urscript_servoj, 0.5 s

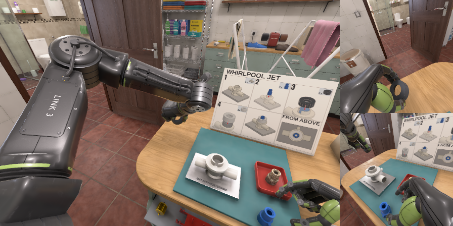R joints 104 67 -114 120 -63 28 -157, 402 -117 84, -31 61 -73, 90 43 -3, 33, tips 15 14 125, 15 79 126, 7 43 74, -10 40 66, -21 39 60. L joints 123 34 -126 105 75 -96 162, 534 275 133, 42 5 -91, 2 -100 -5, 42, tips 14 -18 124, 23 -75 125, 6 -75 126, -10 -43 56, -22 -42 51. Torso joints 350. Base. Camera 98 45 487, 71 43 -56, 52 -85 0
servoj([1.8153, 1.1615, -1.9950, 2.0918, -1.0918, 0.4942, -2.7414]) # right
rq_move(168) # right
set_thumb([0.015, 0.014, 0.125]) # right
set_index([0.015, 0.079, 0.126]) # right
set_middle([0.007, 0.043, 0.074]) # right
set_ring([-0.010, 0.040, 0.066]) # right
set_little([-0.021, 0.039, 0.060]) # right
servoj([2.1449, 0.5994, -2.1993, 1.8279, 1.3076, -1.6702, 2.8277]) # left
rq_move(143) # left
set_thumb([0.014, -0.018, 0.124]) # left
set_index([0.023, -0.075, 0.125]) # left
set_middle([0.006, -0.075, 0.126]) # left
set_ring([-0.010, -0.043, 0.056]) # left
set_little([-0.022, -0.042, 0.051]) # left
set_torso([0.350])
set_base([0.000, 0.000, 0.0000])

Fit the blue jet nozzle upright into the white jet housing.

servoj([1.1431, 1.1172, -1.2308, 1.9219, -0.9849, 0.8303, -3.0132]) # right
set_index([0.015, 0.080, 0.126]) # right
set_middle([0.007, 0.044, 0.074]) # right
set_little([-0.021, 0.039, 0.059]) # right
servoj([2.1492, 0.5979, -2.2040, 1.8289, 1.3107, -1.6672, 2.8291]) # left
rq_move(181) # left
set_thumb([0.018, -0.056, 0.111]) # left
set_index([0.022, -0.055, 0.120]) # left
set_middle([0.006, -0.055, 0.119]) # left
set_little([-0.021, -0.041, 0.052]) # left
